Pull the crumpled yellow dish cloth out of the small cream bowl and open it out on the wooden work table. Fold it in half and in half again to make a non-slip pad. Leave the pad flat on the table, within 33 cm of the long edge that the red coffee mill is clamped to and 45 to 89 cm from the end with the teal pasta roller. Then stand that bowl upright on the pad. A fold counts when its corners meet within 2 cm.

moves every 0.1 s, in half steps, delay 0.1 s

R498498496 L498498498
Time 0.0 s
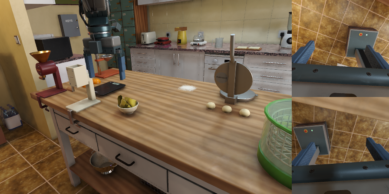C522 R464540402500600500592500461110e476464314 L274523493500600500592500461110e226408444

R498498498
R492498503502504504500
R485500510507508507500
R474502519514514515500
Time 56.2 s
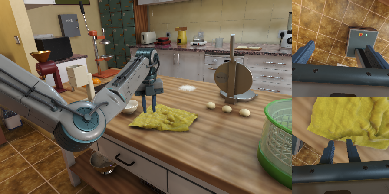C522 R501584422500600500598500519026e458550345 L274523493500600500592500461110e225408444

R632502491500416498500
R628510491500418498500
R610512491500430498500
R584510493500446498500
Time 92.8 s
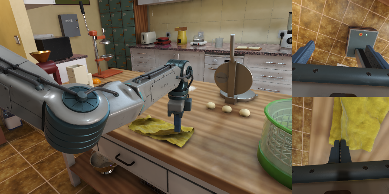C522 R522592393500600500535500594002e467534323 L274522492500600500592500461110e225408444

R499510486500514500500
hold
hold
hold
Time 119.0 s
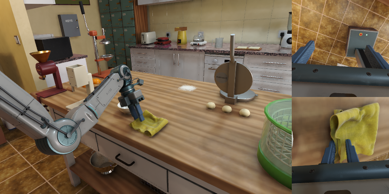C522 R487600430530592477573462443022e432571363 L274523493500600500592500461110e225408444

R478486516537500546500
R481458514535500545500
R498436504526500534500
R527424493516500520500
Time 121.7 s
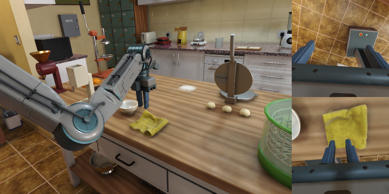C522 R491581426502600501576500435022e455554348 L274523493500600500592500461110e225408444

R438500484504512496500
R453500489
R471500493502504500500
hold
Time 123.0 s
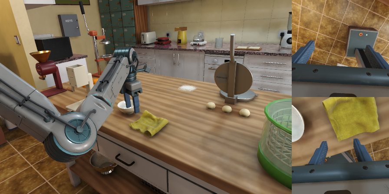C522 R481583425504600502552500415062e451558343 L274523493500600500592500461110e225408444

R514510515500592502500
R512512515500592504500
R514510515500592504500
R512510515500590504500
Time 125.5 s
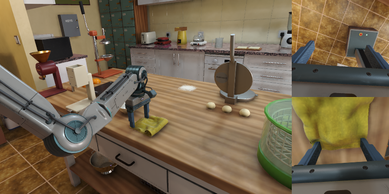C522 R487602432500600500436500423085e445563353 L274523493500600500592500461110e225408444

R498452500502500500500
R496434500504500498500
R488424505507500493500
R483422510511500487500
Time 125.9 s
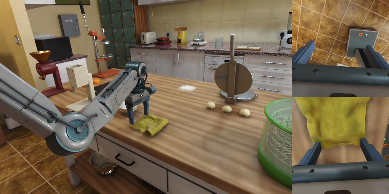C522 R486597432500600500436500423085e446562353 L274523493500600500592500461110e225408444

R481434512511500487500
R485450510509500489500
R489470507505500493500
R494484503
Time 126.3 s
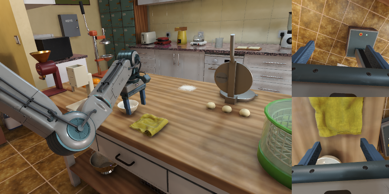C522 R484586434507600506436509423085e448561352 L274523493500600500592500461110e225408444

hold
hold
hold
R488498505504498498460
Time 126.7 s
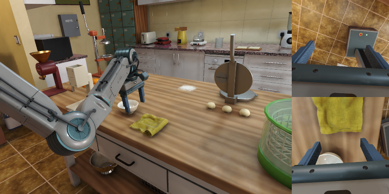C522 R483584434508599507437511423085e448561351 L274523493500600500592500461110e225408444

R475500513510494495460
R452502525517490490460
R433504537525486485500
R418504547530482481460
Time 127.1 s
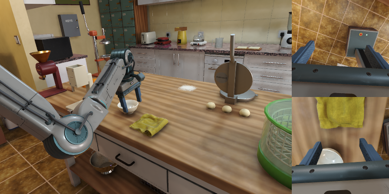C522 R479585437511599513440517422070e446563351 L274523493500600500592500461110e225408444

R413508551534480480467
R430516545528482483500
R452528539519488488500
R479540530
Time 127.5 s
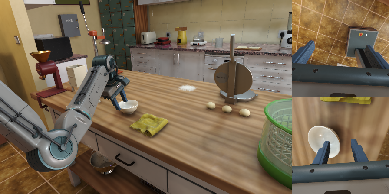C522 R466587445519593531451536421044e435571348 L274523493500600500592500461110e225408444

R496546524506498497500
R506546518
R505538512
R505524506
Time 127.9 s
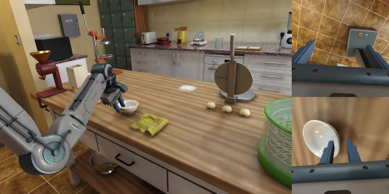C522 R465594449520592534453539421026e428575350 L274523493500600500592500461110e226408444

R502510502
hold
hold
hold
hold
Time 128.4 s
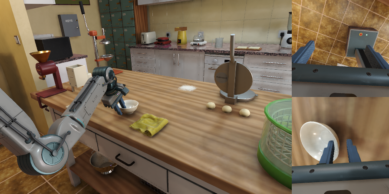C522 R466597450520592534453540421026e427575350 L274523493500600500592500461110e225408444

hold
hold
R502496498
hold
hold
hold
R500498498500500500474
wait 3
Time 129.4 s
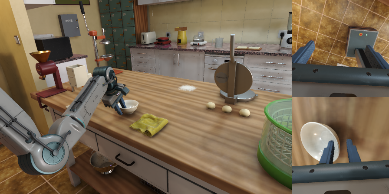C522 R466596450520592534453540421026e427575350 L274523493500600500592500461110e225408444

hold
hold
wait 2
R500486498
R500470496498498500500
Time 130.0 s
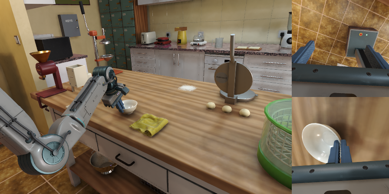C522 R466596450520592534453540421003e427575350 L274523493500600500592500461110e225408444

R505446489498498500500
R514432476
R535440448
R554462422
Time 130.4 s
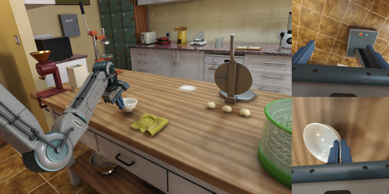C522 R467590449520592533453538420007e431573350 L274523493500600500592500461110e225408444

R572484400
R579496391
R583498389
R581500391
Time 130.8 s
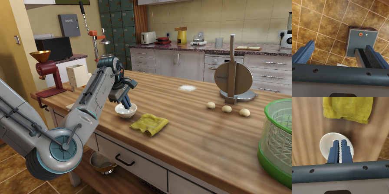C522 R477586435520592533453539421000e446562332 L274523493500600500592500461110e225408444

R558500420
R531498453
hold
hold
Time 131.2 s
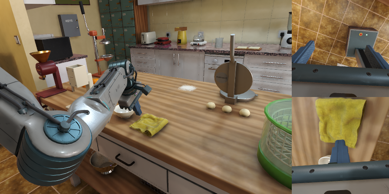C522 R488586421520592534453539421000e459542314 L274522492500600500592500462110e226408444

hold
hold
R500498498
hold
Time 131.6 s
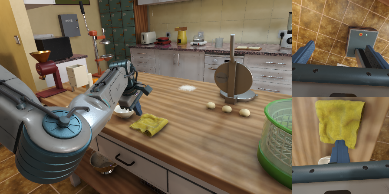C522 R488586421520592533453539421000e459541314 L274523493500600500592500461110e226408445

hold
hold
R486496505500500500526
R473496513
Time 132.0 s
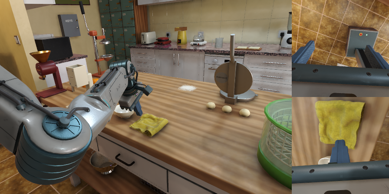C522 R488586421520592533453539421000e459541314 L274522493500600500592500461110e226408444

R448496525
R427496538
R409494550
R399494557
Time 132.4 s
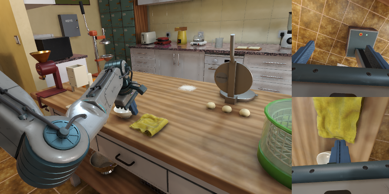C522 R482586424519592533453539421010e455548318 L274522493500600500592500461110e226408444

R399496557
R409502554
R434516545
R459528536
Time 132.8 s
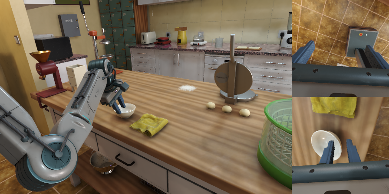C522 R466586433520592533453539421026e441566331 L274523493500600500592500461110e226408444

R485542526
R500546520
R508544517
R509538513
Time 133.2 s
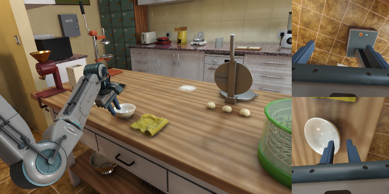C522 R461592439520592533453539421026e431573338 L274523493500600500592500461110e225408444

R505524508502500498500
R502512504
hold
hold
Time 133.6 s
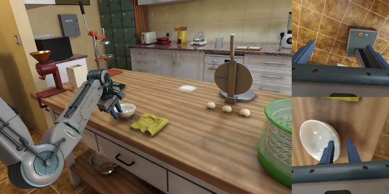C522 R462597441520592534453539421026e428575339 L274523493500600500592500461110e225408444

hold
hold
R500498498500500500474
hold
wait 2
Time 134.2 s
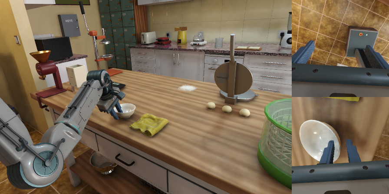C522 R462598441520592534453539421026e428575339 L274523493500600500592500461110e226408444

hold
hold
hold
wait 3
R502490496
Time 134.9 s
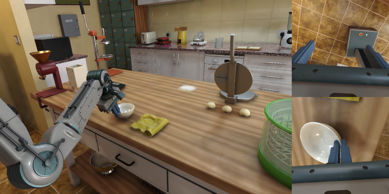C522 R462597441520592534453540421003e428575339 L274523493500600500592500461110e226408444

R503480494
R507466491
R507454489500502500500
R507454489
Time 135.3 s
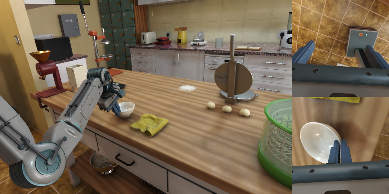C522 R463595440520592533453539421003e429574339 L274523493500600500592500461110e226408444

R505460489
R503472494
R502484496
hold
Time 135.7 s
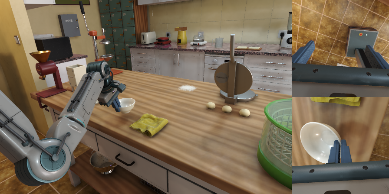C522 R464589439520592533452539421003e434571338 L274523493500600500592500461110e225408444

hold
R509494489502500500500
R522494480
R543494464
R559494448502498500500
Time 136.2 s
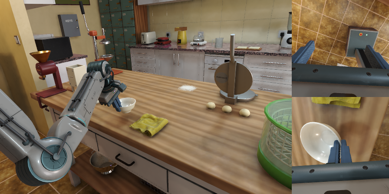C522 R465589438520592533452539421003e436570337 L274523493500600500592500461110e225408444

R574494436
R581492431
R583494431
R581496431
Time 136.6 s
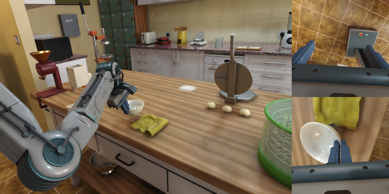C522 R476589429520592534453539421003e448558324 L274523493500600500592500461110e225408444

R576502436
R567510443
R546526459
R524536475
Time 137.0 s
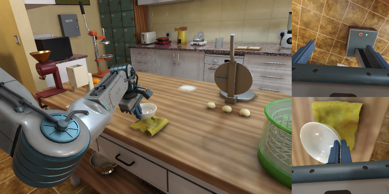C522 R489589419519592534453539421003e459540312 L274522493500600500592500461110e225408444

R507536489
R500528496
hold
hold
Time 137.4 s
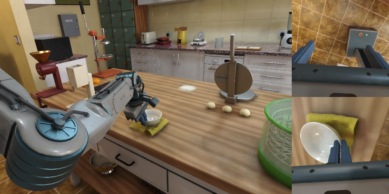C522 R493596416519592534453539421003e458541310 L274522493500600500592500461110e226408444

hold
hold
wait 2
R496496500
hold
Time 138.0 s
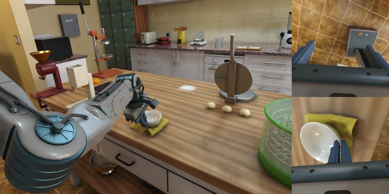C522 R493596416520592534453539421003e458541310 L274523493500600500592500461110e226408444

hold
R498496498
hold
hold
R498498498500500500523
R498500498
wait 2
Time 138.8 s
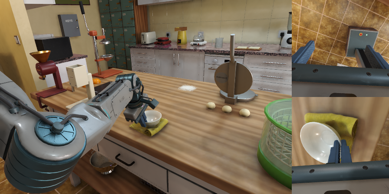C522 R492597416520592534453539421003e457542310 L274523493500600500592500461110e226408444

hold
hold
hold
hold
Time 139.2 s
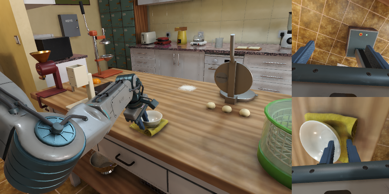C522 R492597416520592534453539421026e457542310 L274523493500600500592500461110e226408444

hold
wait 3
R498490496
R495478492
R490460485
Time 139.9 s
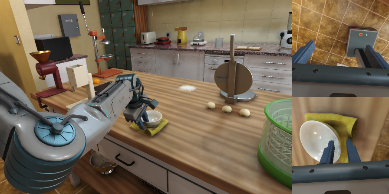C522 R492597416520592534453539421026e457542310 L274523493500600500592500461110e226408444

R486440479
R478426478
R468418485
R455416497
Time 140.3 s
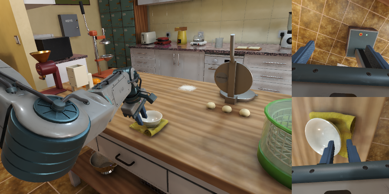C522 R491589414520592534453539421026e463530306 L274523493500600500592500461110e226408444

R445414510500500500500
R443420516
R453436515
R469456509
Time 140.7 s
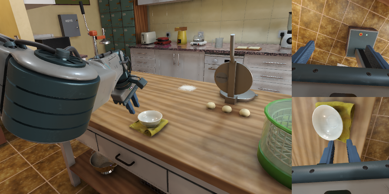C522 R483576414520592534453539421026e469516306 L274523493500600500592500461110e226408444

R482476504
hold
hold
hold
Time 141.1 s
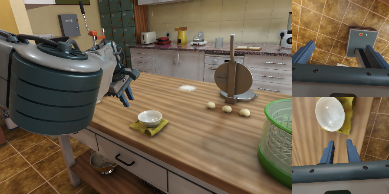C522 R479570416520592534453539421026e470516307 L274523493500600500592500461110e226408444

hold
hold
hold
hold
